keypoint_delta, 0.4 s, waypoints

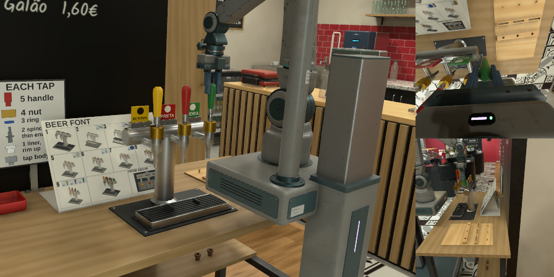R 25 198 1480, -1 100 0, 79 0 62, 27. Base. Camera 581, 1 24 97, 100 -6 0

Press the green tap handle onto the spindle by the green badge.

R497450414524501517482500484 B500500500
